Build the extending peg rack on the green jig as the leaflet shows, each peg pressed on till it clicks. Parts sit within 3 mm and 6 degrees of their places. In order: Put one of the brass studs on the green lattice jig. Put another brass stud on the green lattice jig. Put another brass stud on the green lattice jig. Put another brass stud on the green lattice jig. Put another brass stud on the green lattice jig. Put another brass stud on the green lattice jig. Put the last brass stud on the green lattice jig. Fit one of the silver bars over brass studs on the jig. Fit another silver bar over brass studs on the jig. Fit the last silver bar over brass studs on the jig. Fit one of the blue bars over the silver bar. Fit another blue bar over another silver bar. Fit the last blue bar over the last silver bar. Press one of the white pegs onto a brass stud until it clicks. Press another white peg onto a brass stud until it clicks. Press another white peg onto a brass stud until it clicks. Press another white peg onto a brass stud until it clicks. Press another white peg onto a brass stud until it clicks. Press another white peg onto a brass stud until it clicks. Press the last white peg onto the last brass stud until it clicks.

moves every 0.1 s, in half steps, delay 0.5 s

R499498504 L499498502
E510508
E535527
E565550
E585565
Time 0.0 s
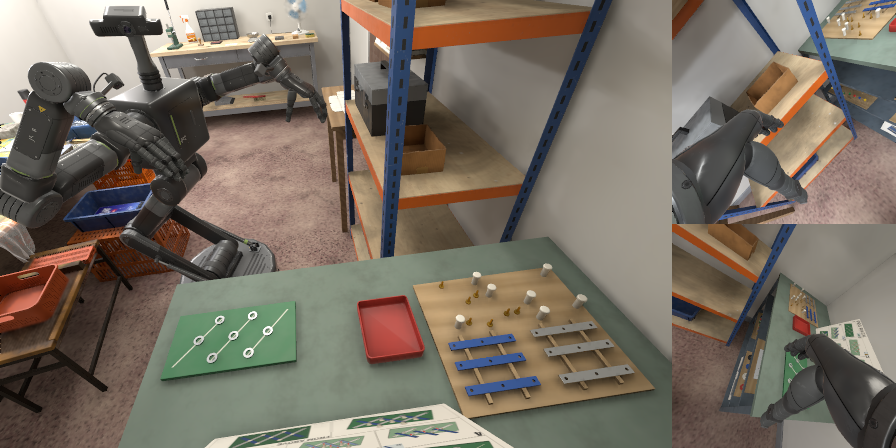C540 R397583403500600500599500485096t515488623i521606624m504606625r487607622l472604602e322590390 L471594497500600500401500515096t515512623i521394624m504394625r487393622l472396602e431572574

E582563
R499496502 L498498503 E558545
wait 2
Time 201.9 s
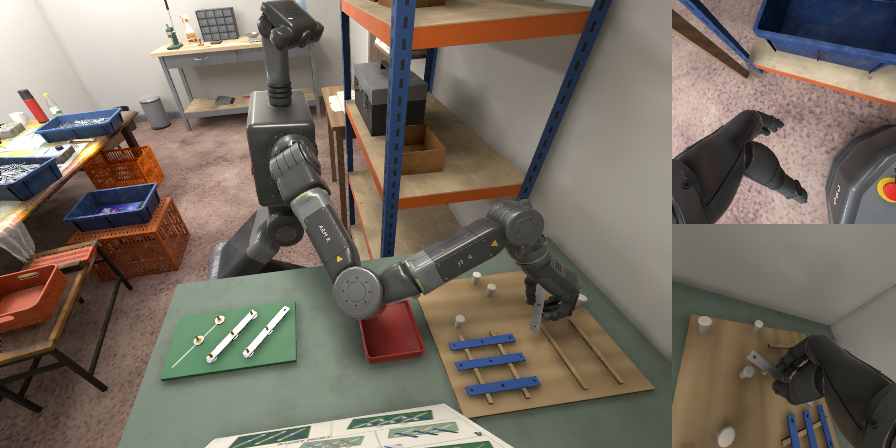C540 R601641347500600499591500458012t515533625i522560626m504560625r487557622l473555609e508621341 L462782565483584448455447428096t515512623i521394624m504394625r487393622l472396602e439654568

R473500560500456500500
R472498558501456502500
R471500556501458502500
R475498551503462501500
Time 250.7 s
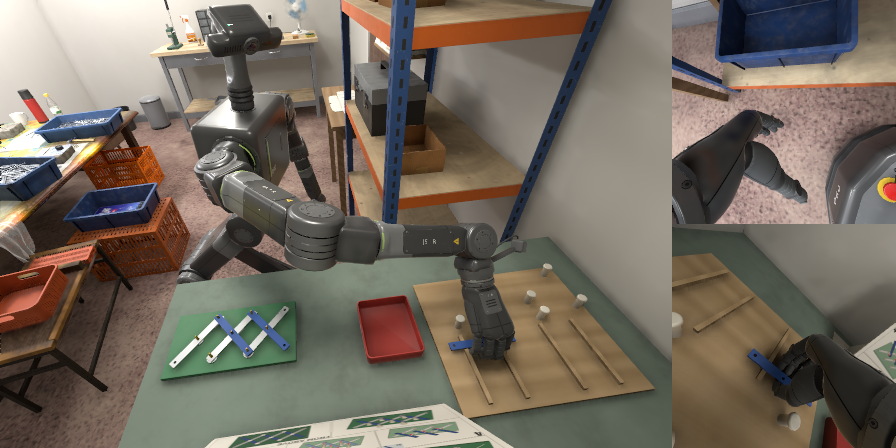C540 R571653332500600500524500403017t515532625i521564625m504563625r487563622l472565609e488586345 L468782556467584456435446446096t515512623i521394624m504394625r487393622l472396602e448654565

Rt500510498
R500498500t500508498i500495499m500499499
R500494500r501498499
R500488500
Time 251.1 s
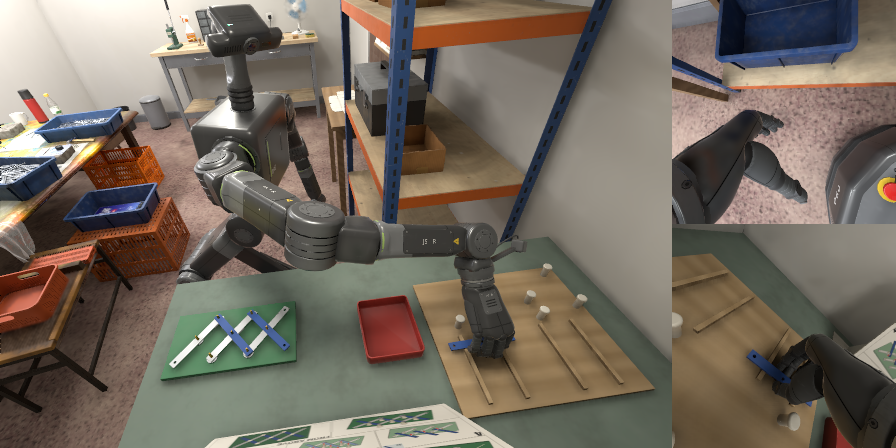C540 R571653332500600500524500403014t515532625i521562625m504560625r487558622l472559609e488586345 L468782556467584456435446446096t515512623i521394624m504394625r487393622l472396602e448654565

R500478500
R499472499
R496462501500502500500
R493456507500506500500e497474500
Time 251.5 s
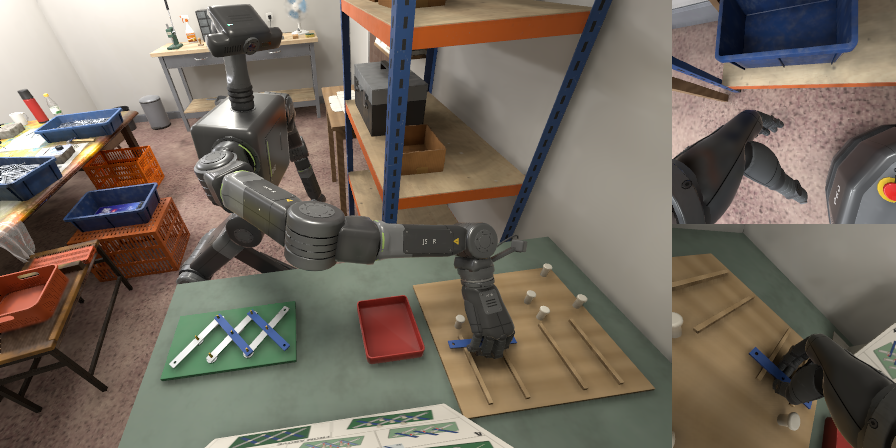C540 R571653332500600500524500403013t516534625i521563626m504561625r487557622l472557609e488586345 L468782556467584456435446446096t515512623i521394624m504394625r487393622l472396602e448654565

R485452521500512500500
R475460534500518500500
R468474539500520500500
R471488536500520500500
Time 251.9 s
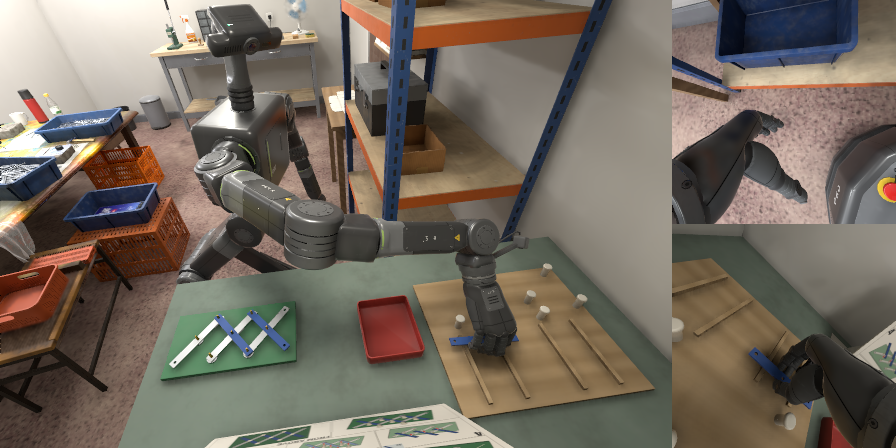C540 R571650332500600500524500403012t516534625i521562626m504560625r488556622l472557609e488585345 L468782556467584456435446446096t515512623i521394624m504394625r487393622l472396602e448654565

R480496523
hold
hold
R499500499
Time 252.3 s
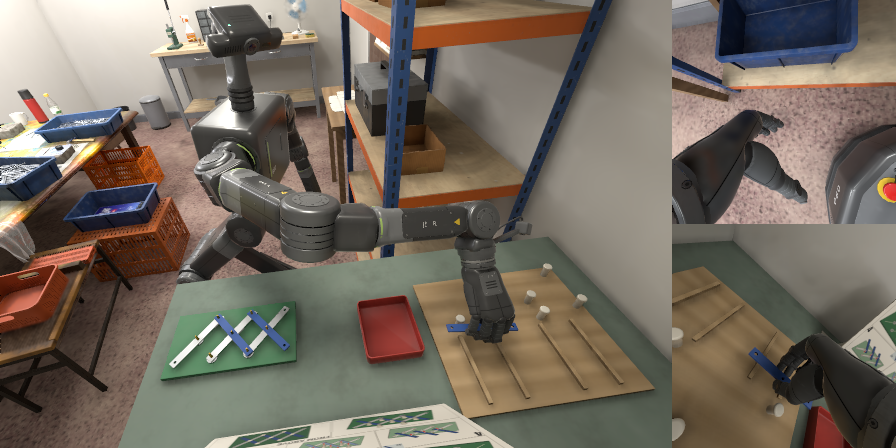C540 R568642336500600500517500402012t516534625i521562626m504560625r488556622l472557609e487580345 L468782556467584456435446446096t515512623i521394624m504394625r487393622l472396602e447654565

Rt499507498i500494498r500498499
B498501497
B493504489
B485508476
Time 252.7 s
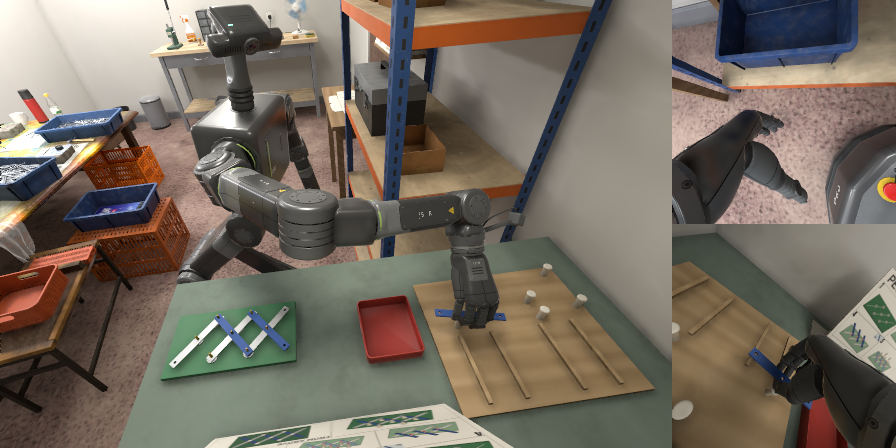C540 R564641341500600499509499400012t516534625i521562626m504560625r488556622l472557609e487579345 L468782556467584456435446446096t515512623i521394624m504394625r487393622l472396602e447654565

B477513463
B470517451
B464521441
B460524433
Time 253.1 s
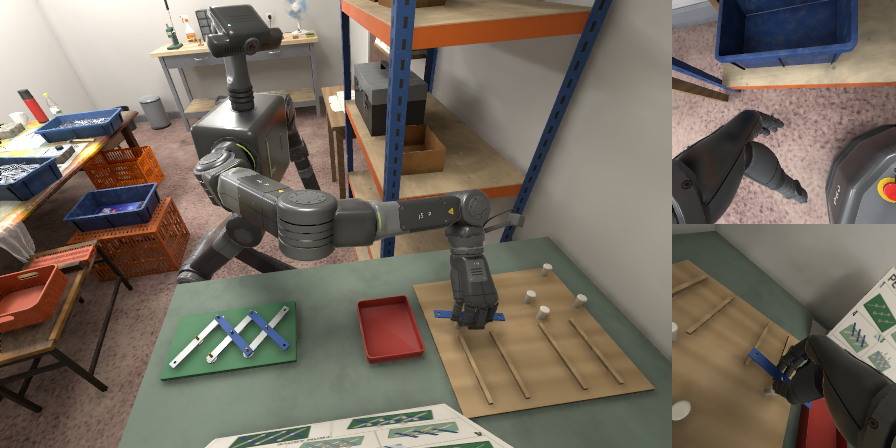C540 R563641340500600500508500400013t515533625i521562625m504560625r488556622l472557609e486579345 L468782556467584456435446446096t515512623i521394624m504394625r487393622l472396602e447654566

B456527427
B454529422
B453530420
B453530420
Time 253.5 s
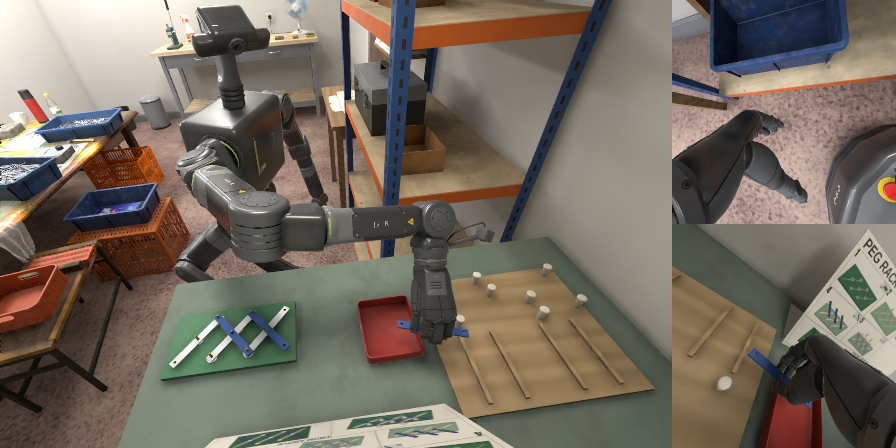C540 R544641333500600500499500400013t515533625i521562625m504560625r488556622l472557609e467579345 L469782557463584460430447452096t515512623i521394624m504394625r487393622l472396602e450654569

B454528424
B457526428
B461524434
B466520443
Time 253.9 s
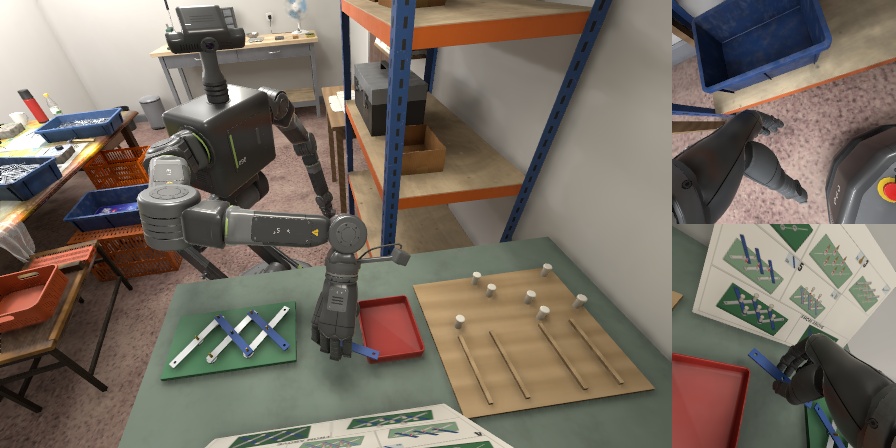C540 R493641326500600500475500403013t515533625i521562625m504560625r488556622l472557609e427579354 L473782561455584470421447470096t515512623i521394624m504394625r487393622l472396602e456654576

B472516454
B480512466
B487507479
hold
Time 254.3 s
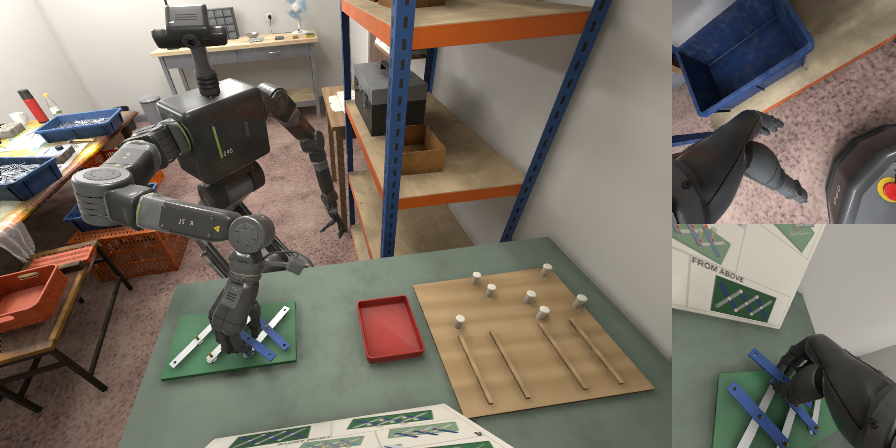C540 R446641330500600500455500411013t515533625i521562625m504560625r488556622l472557609e386579372 L478782564449584480416447488096t515512623i521394624m504394625r487393622l472396602e465654582

hold
hold
hold
hold
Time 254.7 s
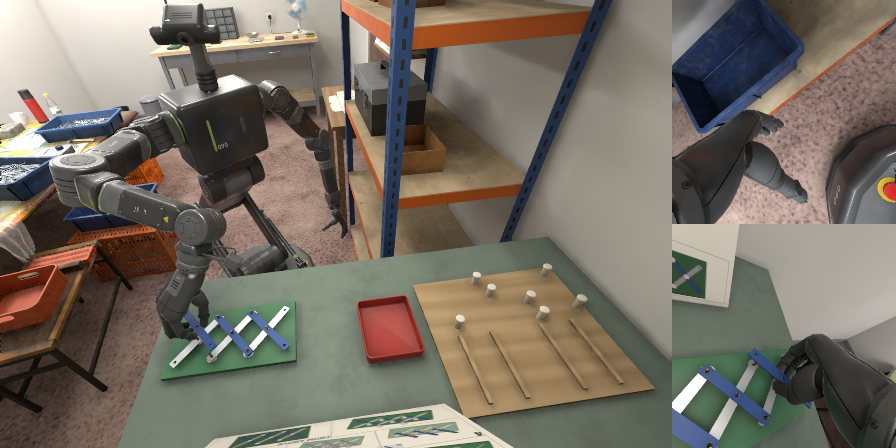C540 R420640337500600499444500417013t515533625i521562625m504560625r488556622l472557609e364579388 L481782565447584486416447499096t515512623i521394624m504394625r487393622l472396602e471654585

R498498502
R494512501
R488528503500502500500
R490532503
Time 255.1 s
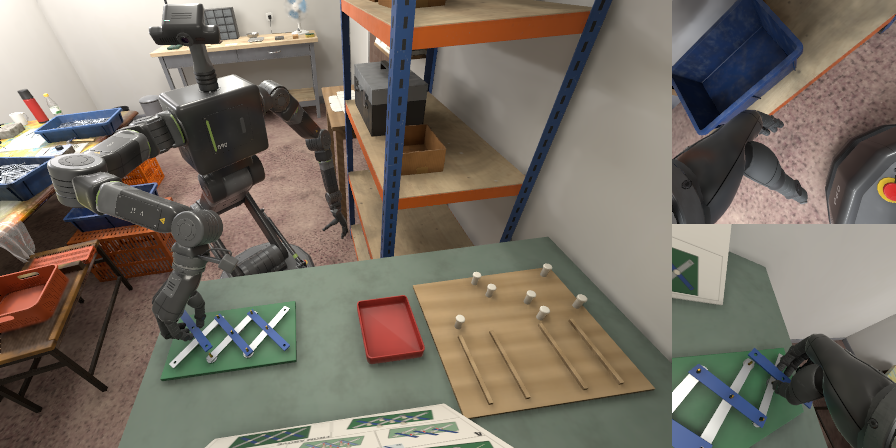C540 R419641337500600500444500417013t515533625i521562625m504560625r488556622l472557609e362579390 L481782565447584487416446499096t515512623i521394624m504394625r487393622l472396602e471654585

R494526501
R498514500
hold
hold
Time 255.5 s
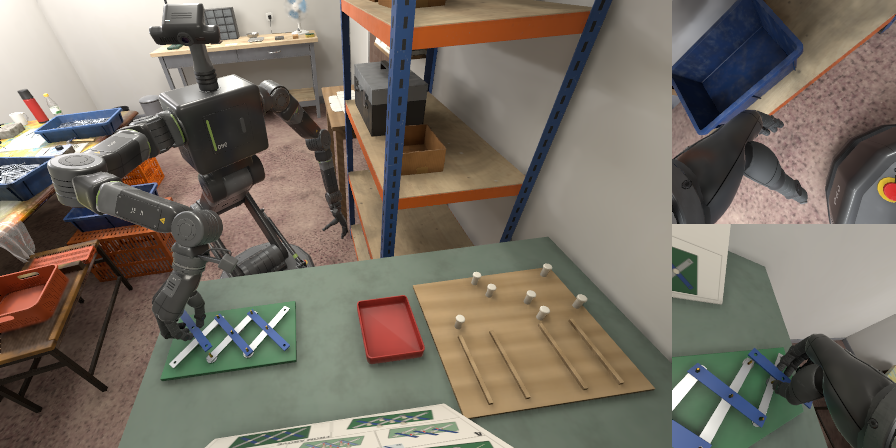C540 R418642337500600500444500417013t515533625i521562625m504560625r488556622l472557609e361579390 L481782565447584487416446499096t515512623i521394624m504394625r487393622l472396602e471654585

hold
R500500498500498500500
R500502498
hold
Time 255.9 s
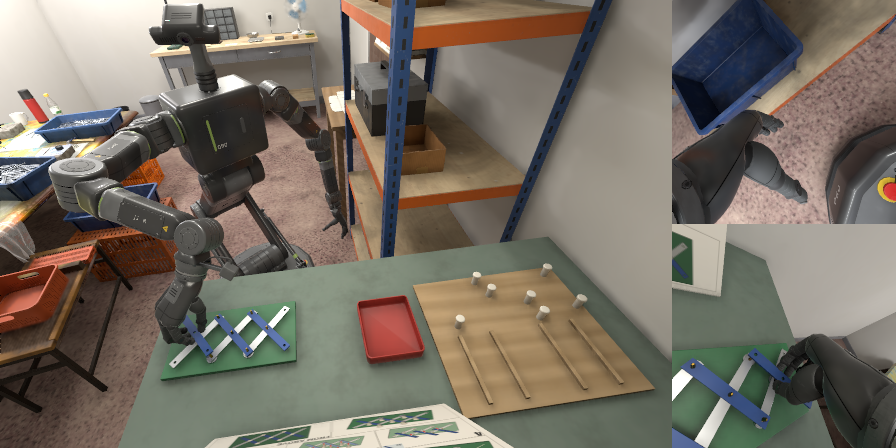C540 R417647338500600500443500418013t515533625i521562625m504560625r488556622l472557609e361582389 L481782565447584487416446499096t515512623i521394624m504394625r487393622l472396602e471654585

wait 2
R500500500
R500502500
R500504500
R498504500
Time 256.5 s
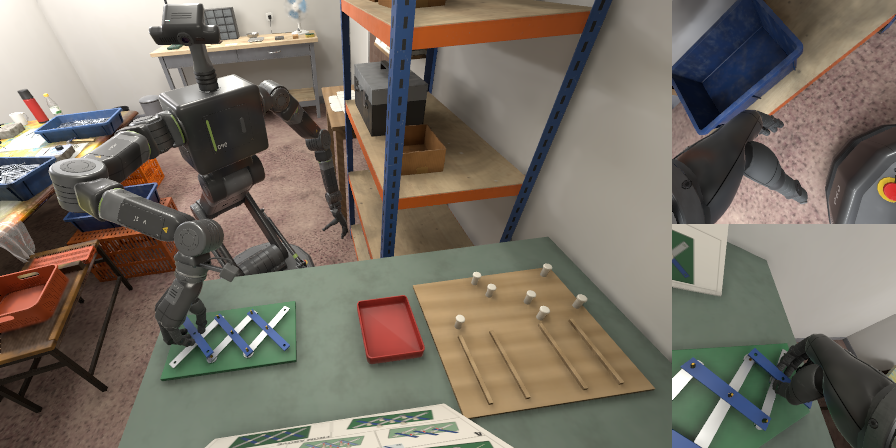C540 R417647337500600500444500417013t515533625i521562625m504560625r488556622l472557609e360582389 L481782565447584487416446499096t515512623i521394624m504394625r487393622l472396602e471654585

R498506500
R498506500
R500508500
R500508500
Rt498508498i500496499r500499499
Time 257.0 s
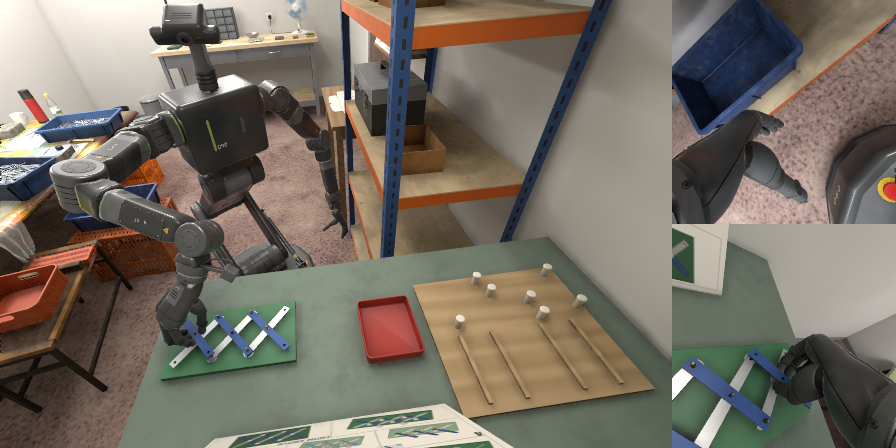C540 R417648337500600500444500417013t515533625i521562625m504560625r488556622l472557609e361582389 L481782565447584487416446499096t515512623i521394624m504394625r487393622l472396602e471654585

hold
hold
hold
Rt500506498i500497499r500499500
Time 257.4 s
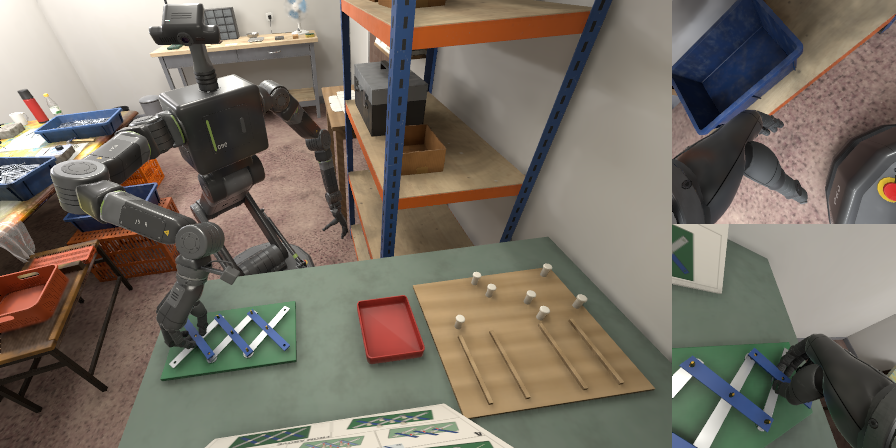C540 R417649337500600500444500417013t515533625i521562625m504560625r488556622l472557609e361583389 L481782565447584487416446499096t515512623i521394624m504394625r487393622l472396602e471654585

Rt500502500i500499500
Rt500499500i500501500m500501500r500501500l500501500
Rt500499500i500501500m500502500r500501500l500502500
Rt500498500i500502500m500503500r500502500l500503500
Rt500498500i500503500m500503500r500503500l500503500
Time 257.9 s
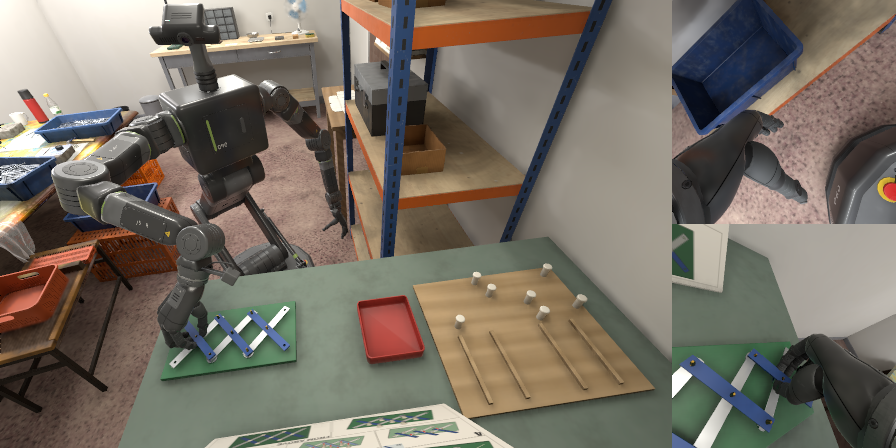C540 R417650337500600500444500417013t514534625i521562626m504560625r487557621l472557609e361584389 L481782565447584487416446499096t515512623i521394624m504394625r487393622l472396602e471654585

Rt500494500i500505500m500505500r500507500l500507500
Ri500503500m500503501r500508500l500509500
Ri500501500
Rt500499499
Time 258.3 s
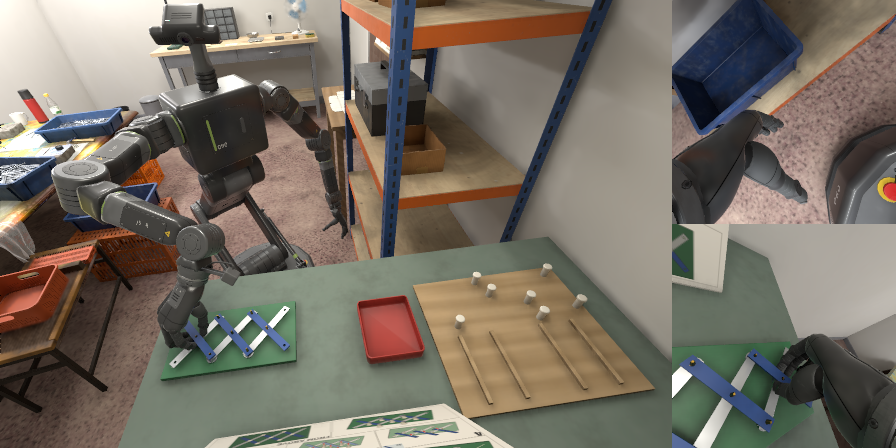C540 R417650337500600500444500417015t515532625i521563626m504561625r487558622l472558609e361584389 L481782565447584487416446499096t515512623i521394624m504394625r487393622l472396602e471654585

R500496500
R500482500
R500464500
R500450502
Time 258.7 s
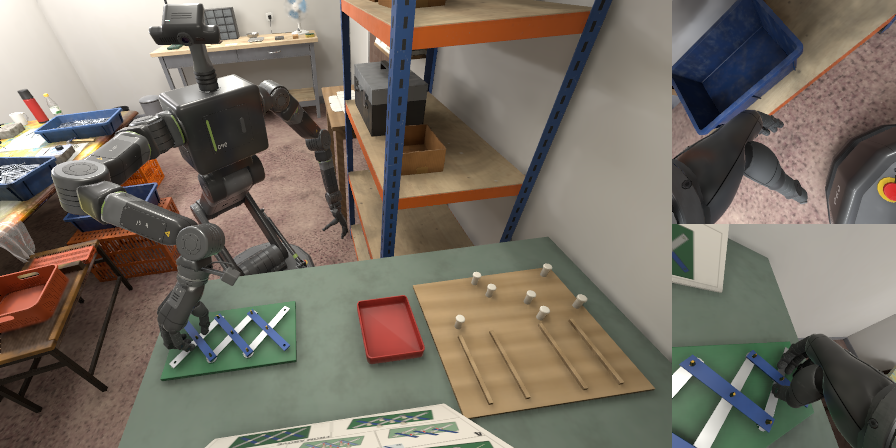C540 R417650337500600500444500417023t514528625i521567626m504566625r487563622l472564609e361584389 L481782565447584487416446499096t515512623i521394624m504394625r487393622l472396602e471654585

R500450502
R500466500e500480502
hold
R500496500
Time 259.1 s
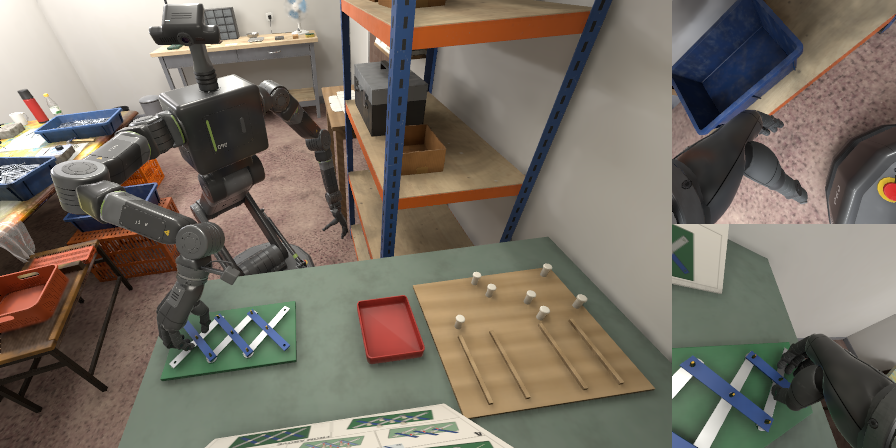C540 R417649337500600500444500417025t514526624i521567626m504566626r487568622l472569609e361583389 L481782565447584487416446499096t515512623i521394624m504394625r487393622l472396602e471654585

hold
hold
R498484500
R498470500
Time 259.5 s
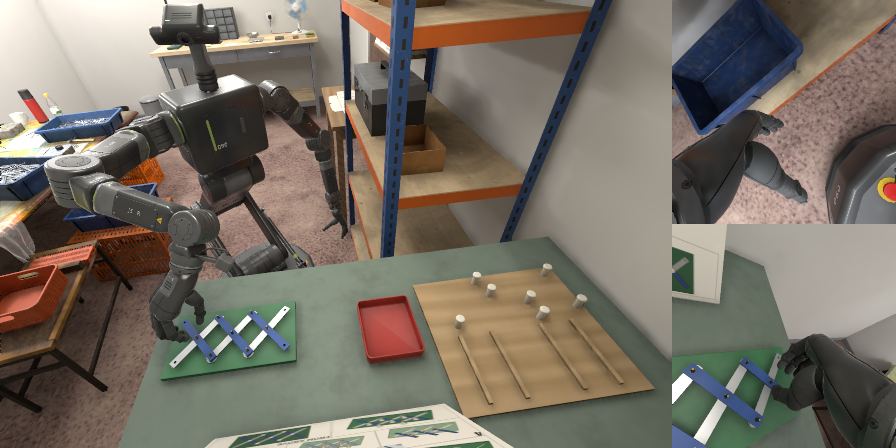C540 R417641337500600500444500417026t514526624i521567626m504566626r487568622l472569609e360580389 L481782565447584487416446499096t515512623i521394624m504394625r487393622l472396602e471654585

R500462500
R500470500
R500482500
R500490500
hold
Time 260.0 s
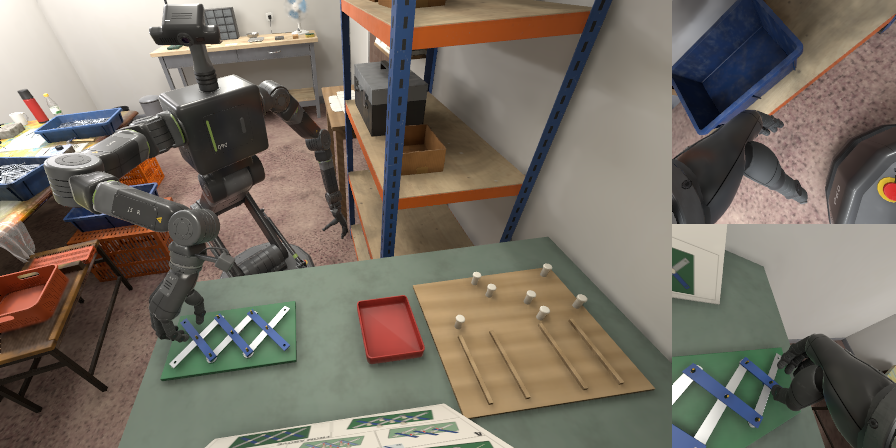C540 R417641337500600500444500417026t514526624i521567626m504566626r487568622l472569609e360579390 L481782565447584487416446499096t515512623i521394624m504394625r487393622l472396602e471654586

hold
hold
Ri499502500m500500499
Rt500491502i498511502m500492494r500495497l501499500
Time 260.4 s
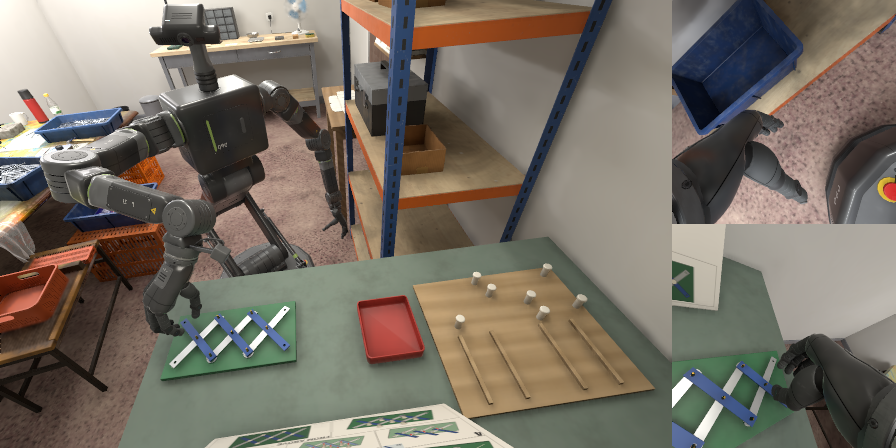C540 R417635337500600500444500417026t514526624i521567626m504566626r487568622l472569609e359577390 L481782565447584487416446499096t515512623i521394624m504394625r487393622l472396602e471654586

Rt500478502i497525501m501479476r501481485l504487495
Rt500467500i495532499m502478461r503472464l507472479
Rt501471497i496526496m502488460r503480454l506472460
Rm501497477r501493463l503485462
Rm500499491r500500484l500498474
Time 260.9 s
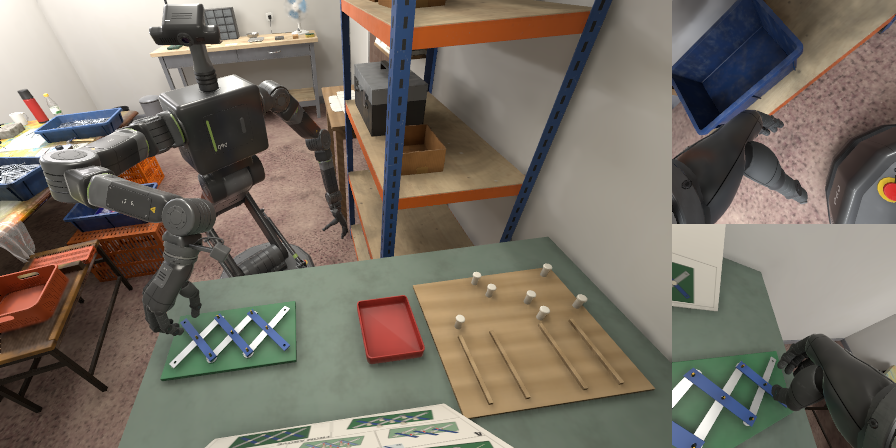C540 R417634337500600500444500417026t514526624i521568626m504566625r487567622l472569609e359577390 L481782565447584487416446499096t515512623i521394624m504394625r487393622l472396602e471654586

Rt500497499m500500495l500501492
Rr500500498
Rm500501498r500501497l500500498
Rl500501497
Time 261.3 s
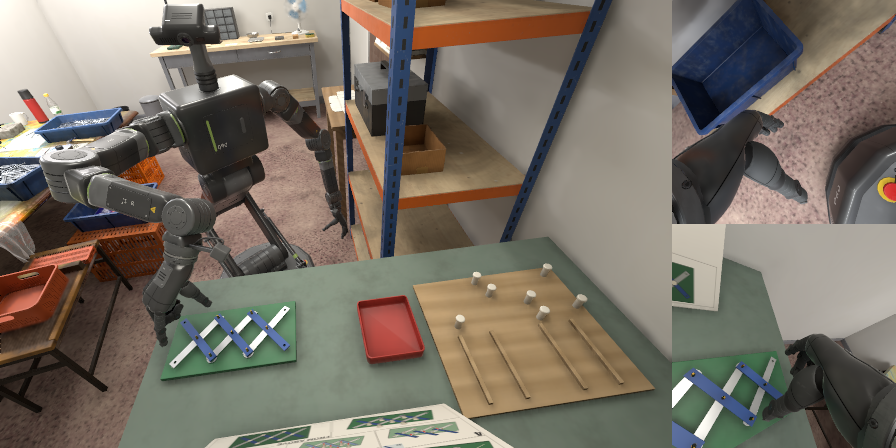C540 R417634337500600500444500417066t515492624i516603625m506543581r490539578l479538578e359577390 L481782565447584487416446499096t515512623i521394624m504394625r487393622l472396602e471654586

hold
hold
R491500511500498500500t500508502i500493502
R484500521500496500500t500513502i500486502
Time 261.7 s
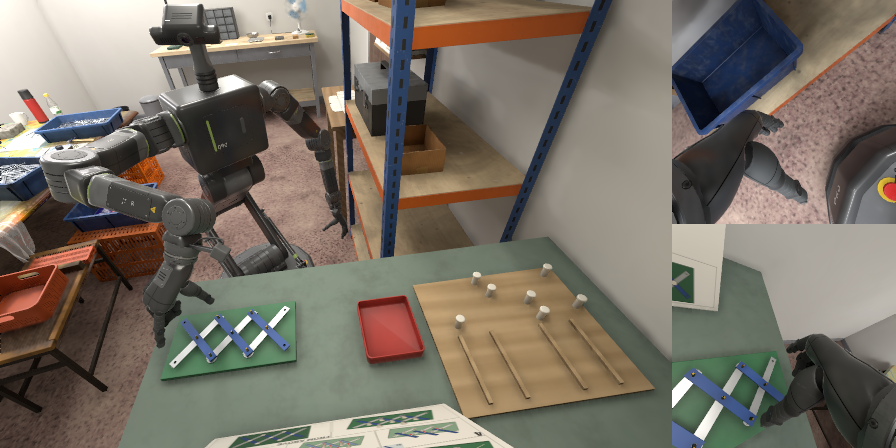C540 R417634337500600500444500417071t515488623i516605624m506543575r490539569l479539563e359577390 L481782565447584487416446499096t515512623i521394624m504394625r487393622l472396602e471654586

R484498519t500516501i500484501
Rt500512500i500488500
Rt500510500i500490500
Rt500511500i500488500
Rt500513500i500488500
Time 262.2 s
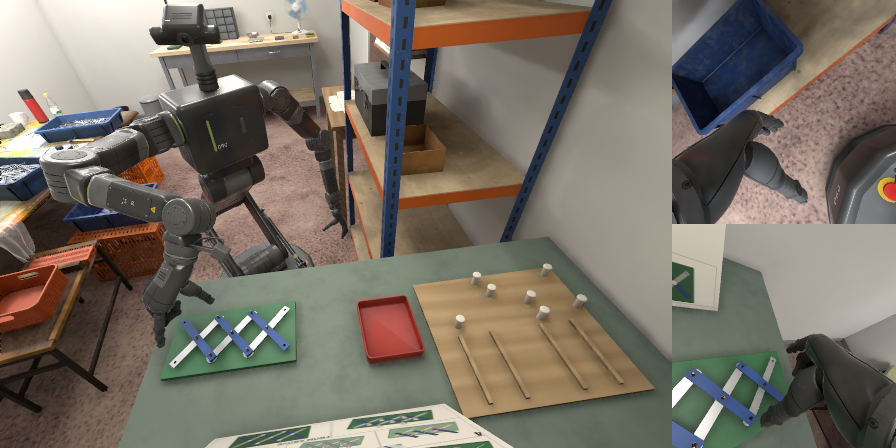C540 R417634338500600500444500417070t515489623i516604624m506543574r490540566l479539560e359577390 L481782565447584487416446499096t515512623i521394624m504394625r487393622l472396602e471654586

Rt500510500i500489500
Rt500509500
Rt500509500i500495500
Rt500500499i500497499 B504498506
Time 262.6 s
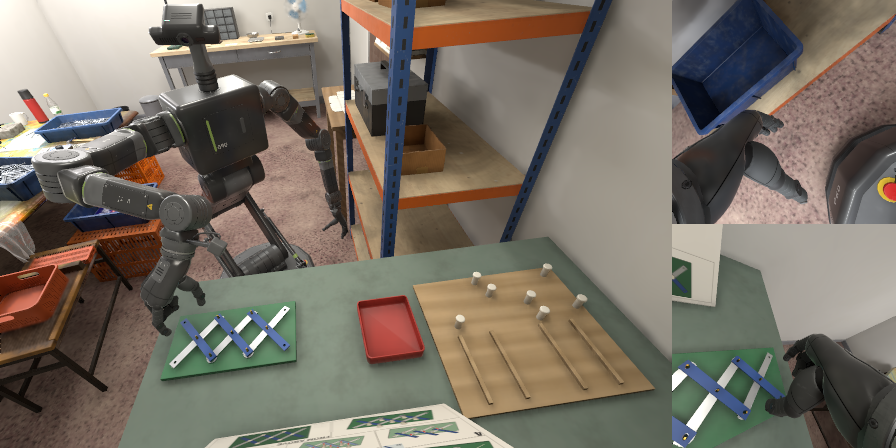C540 R415634340500600499445499416043t515506625i516586626m506543574r490540566l479539560e356576390 L481782565447584487416446499096t515512623i521394624m504394625r487393622l472396602e471654586

Rt501508498i501487497m500500498r500500498l500500498 B510495516
Rt500503500i499497500m501500500r500500499l500499500 B519491530
R503504494502498500500t500510499i500493499m500500499r500500499l500500499 B527487542
Rt499498501i499504501m500500501r500500501l501500501 B535483554
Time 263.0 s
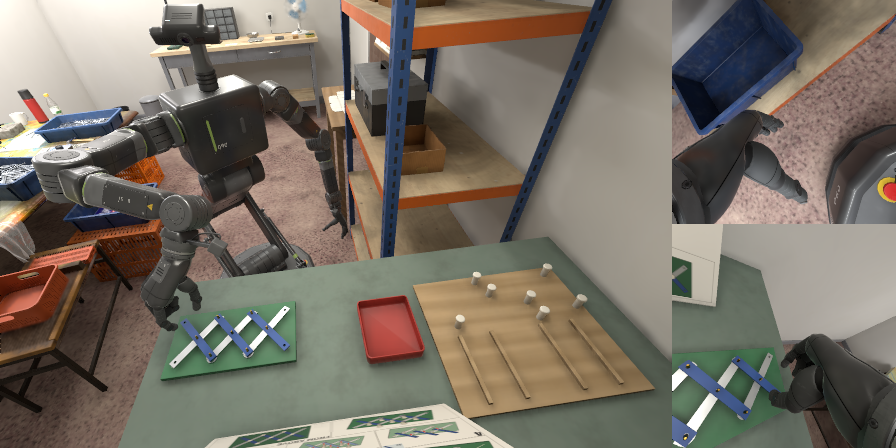C540 R415634340500600500445500416023t515519625i516572626m506543574r490540566l479539560e356576390 L481782565447584487416446499096t515512623i521394624m504394625r487393622l472396602e471654586

Rt499498501 B540481562
Rt500497501 B545480569
Rt500499500 B549479576
B551478579
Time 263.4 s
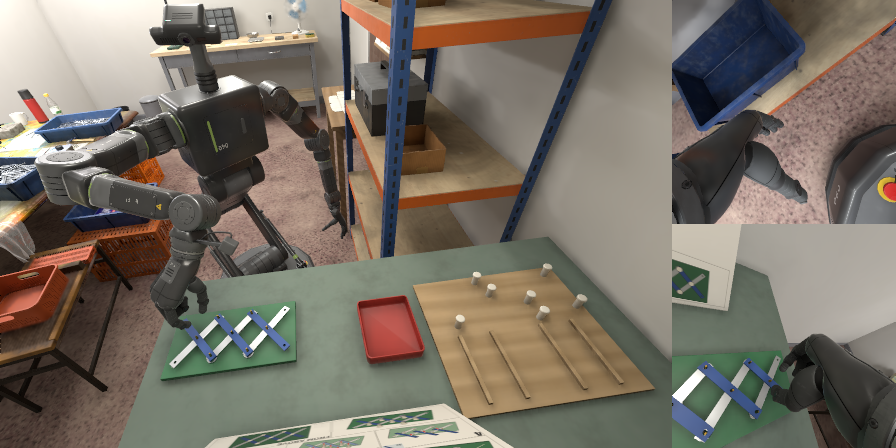C540 R421634339500600499448499415013t516525624i516564624m506543573r490540565l478540559e362576384 L480782565448584485416447497096t515512623i521394624m504394625r487393622l472396602e469654585

B551477581
B551478579
B548479574
B544480568
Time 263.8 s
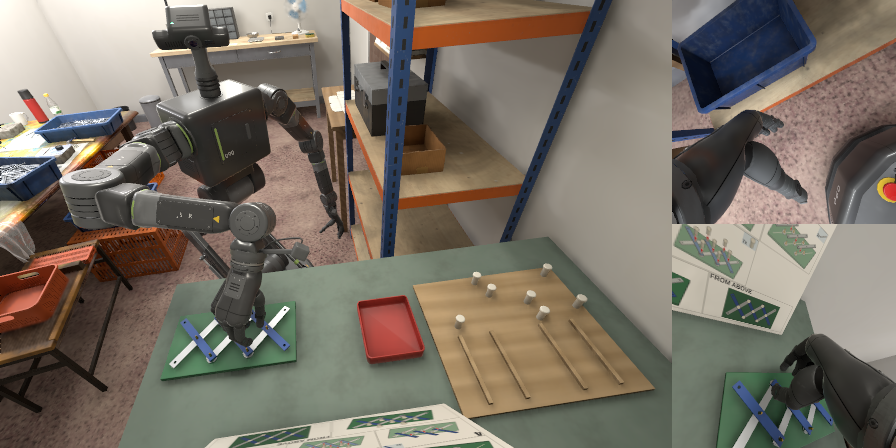C540 R460634329500600500465500406014t515526625i515566625m506543574r490540566l479539560e391577365 L476782563451584476418447481096t515512623i521394624m504394625r487393622l472396602e462654581

B538482561
B533485552
B525488539
B517492527
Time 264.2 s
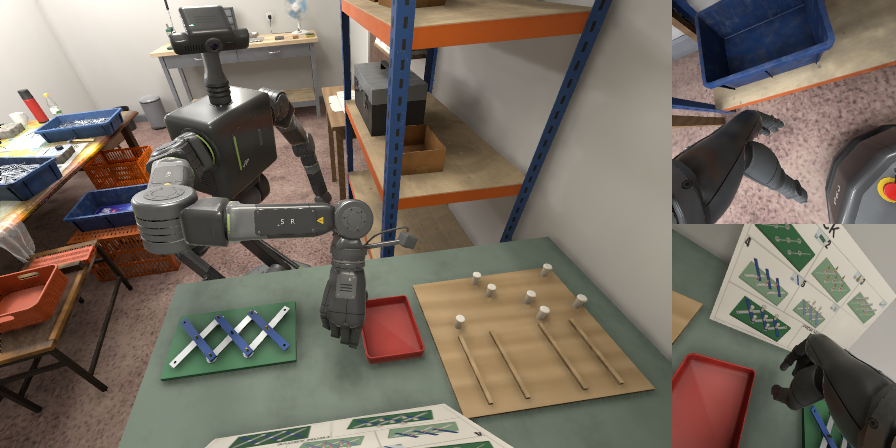C540 R510635329500600500488500401014t515526624i515567625m506544574r490540566l479539560e434576347 L471782559458584465424447462096t515512623i521394624m504394625r487393622l472396602e454654574

B509496514
hold
hold
hold
